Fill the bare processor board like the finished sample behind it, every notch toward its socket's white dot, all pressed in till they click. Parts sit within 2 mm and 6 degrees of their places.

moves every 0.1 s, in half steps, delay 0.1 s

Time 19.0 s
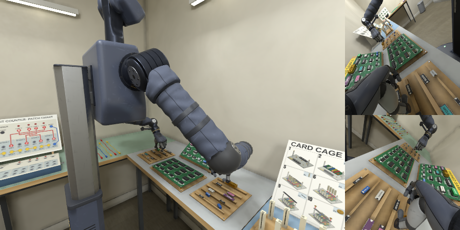C510 R556615431500600500438500579020t517522605i517571606m506544572r490540564l479539558e531545352 L472614519500600500438500578020t517478605i517429606m506456572r490460564l479461558e389543515

R500500500l500500502 Lm500500502r500500502l500500502
Rr500500502l500500502 Ll500500502
Ri500502501 L500500500500498500500i500498501
hold
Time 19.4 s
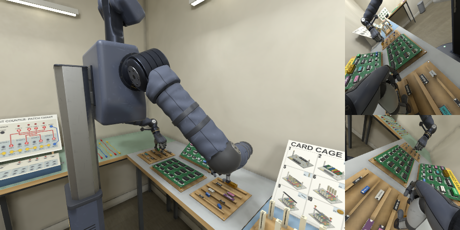C510 R556615431500600500438500579024t517519606i517574607m506543574r490540566l479539560e531545352 L472614519500600500437500578024t517481606i517426607m506456574r490460566l479461560e389543515

hold
R500506498 L500508500
R500514498 L500516498500502500500
R502522500 L500522498
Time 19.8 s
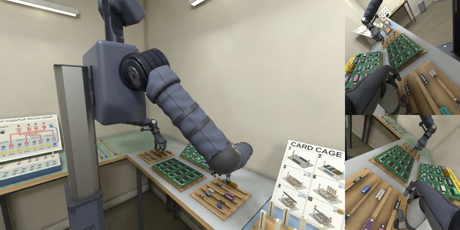C510 R556616431500600500438500579025t517519606i517574608m506543574r490540566l479539560e531546353 L472616519500600500437500578025t517481606i517426608m506456574r490460566l479461560e390544514

R502528500 L500526500
R500528500 L500526500
R498524500t500503500i500496500 L500524500t500497500i500504500
R500516500t500504500i500495500 L500516500t500496500i500505500
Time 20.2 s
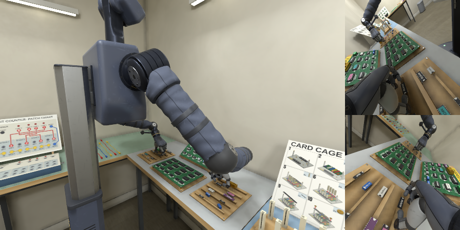C510 R556622431500600500438500579024t517520606i517574608m506543574r490540566l479539560e530547355 L472622519500600500438500578024t517480606i517426608m506456574r490460566l479461560e392546513

R500508500i500495500 L500508500i500505500
Ri500496500 Li500505500
Rt500503501i500496501 Lt500497500
Ri501496501 Li501504501
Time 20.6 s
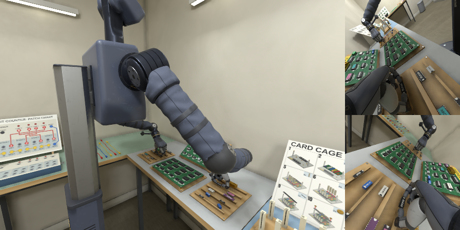C510 R556622431500600500438500579018t517523606i517568607m506543574r490540566l479539560e530547356 L472622519501600500438500578017t517477606i517432607m506456574r490460566l479461560e392546513

R500506498t501503500i501496501 Lt501497500i501504501
Rt501504500i501496501 Lt500501501i500499501
Rt500501500i500499500 Lt500499500i500501500m500500499r500500499l500500499
Rt500503499i500497499m500500498r500500498l500500498 Lt500497499i500502499m500500497r500500497l500500498
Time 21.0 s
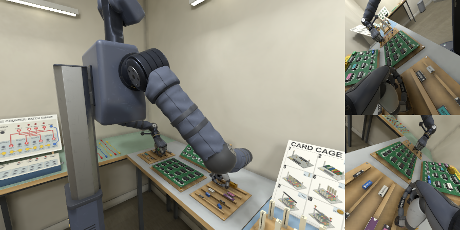C510 R556622431500600500438500579015t517525607i518566608m506543574r490540566l479539560e530547356 L472622519501600500438500578016t517475606i518433607m506456574r490460566l478461560e392546513

Rm500500497r500500497 Ll501500497
Rt500504499i500495499m500500497l501500497 Lt500497499i500504499m500500497r500500497
Rm500500497r500500497 Lt500497499i500505499m500500497r500500497l501499497
R500506500t501504499i501494499m500500497r500500497l501501498 Lt501496499i501506499m500500497r500500497
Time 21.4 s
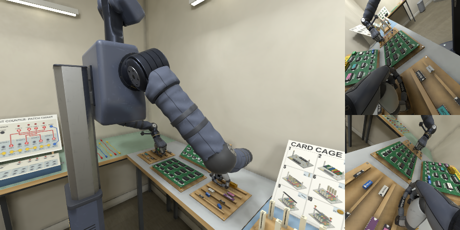C510 R556622431500600500438500579015t517525607i517567607m506544571r490540563l479539557e530547356 L472622519501600500438500578015t517474606i517433607m506456570r490460562l479461556e392546513

R500504500t501505498i501493498m500500497l500500498 L500498500
R500500500t500506498m500500497r500500497l500500498 L500490500t500495498i501507498m500500497r500500497l500500498
R500490500t500506498m500500497l500500498 L500472500
R500480498 L502456494t500494497i501508497m500500497r500499497l500500498
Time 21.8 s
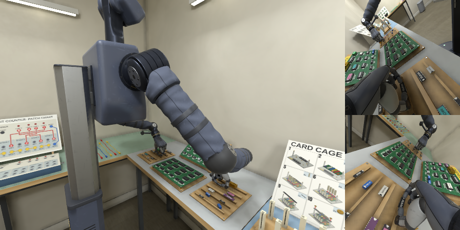C510 R556622431500600500438500579015t517525607i517566608m506544567r490540560l479540554e530547355 L472620519500600500438500578015t517474607i517433608m506456567r490460559l479460554e391545513

R500474498i501493497m500500497r500501498l500501498 L509460474
R498474498 L520472451m500500497l500499498
R500484500500498500500 L536486420t500494498m500499498r500499498
Rm500501498r500501498l500501498 L547496392
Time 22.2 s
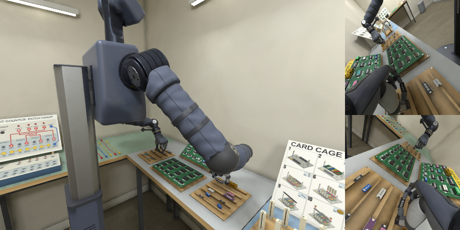C510 R556617430500600500438500578015t517525607i517566608m506544564r490541558l478540552e531546353 L477613508500600500438500578015t518474607i517433608m506456564r490459557l478459552e390546513

L554500378
L554500376m500499499r499498499l500499499
Rr499501499 L551498382
L547500394
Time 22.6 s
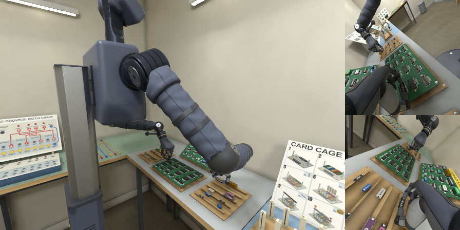C510 R556617430500600500438500578015t517525607i517566608m506545563r490542556l478541551e531546353 L488613481500600500438500578015t517474607i517434608m506455563r490457556l478458551e398554504

L533506423
L518514455
L507520480
L500522494
